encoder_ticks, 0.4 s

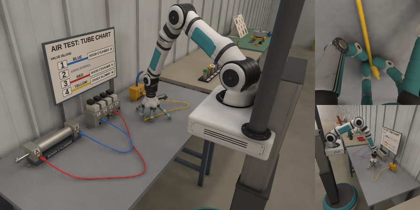R joints 17 56 100 1 23 -112, 550 -150 0, 0 0 -100, -7 100 0, 13, tips 0 -11 133, 113 -37 129, 11 11 134, -11 11 134, -113 -36 129. Torso joints 837. Base. Camera -104 882 771, 44 -75 -49, -85 -52 3
2244,2688,3190,2057,2314,776,13,0,-11,133,113,-37,129,11,11,134,-11,11,134,-113,-36,129,837,0,0,2048

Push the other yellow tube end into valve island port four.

2244,2690,3188,2054,2313,778,0,0,-3,133,113,-37,130,8,11,133,-4,6,133,-113,-37,129,837,0,0,2048
